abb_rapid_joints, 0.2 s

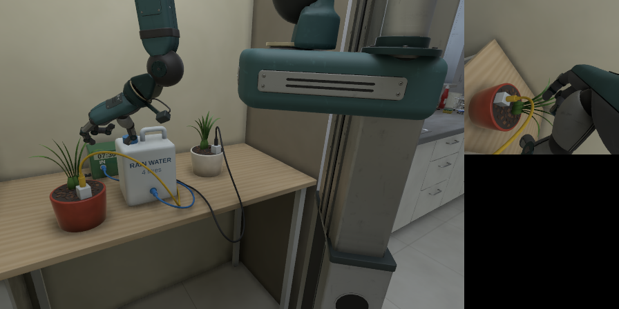R joints -2 46 141 -56 -38, 477 3 248, 30 -37 -88, 85 52 8, 41, tips 15 8 117, 15 85 118, 6 43 74. Torso joints 894. Base. Camera 86 575 466, 14 -92 -35, -98 -17 4
MoveAbsJ [-1.6,46.2,140.9,-56.1,-38.4], vmax, fine, tool0;
g_MoveTo 41.2;
Set_thumb [15.2,8.2,117.2];
Set_index [15.0,85.5,118.4];
Set_middle [6.0,43.2,74.3];
Set_torso [894.3];
Set_base [0.0,0.0,0.0];

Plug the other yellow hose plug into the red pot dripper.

MoveAbsJ [0.8,39.6,141.1,-43.3,-33.1], vmax, fine, tool0;
g_MoveTo 41.6;
Set_thumb [14.7,8.1,117.3];
Set_index [15.1,85.4,118.7];
Set_middle [6.0,43.2,74.4];
Set_base [0.1,0.0,0.0];
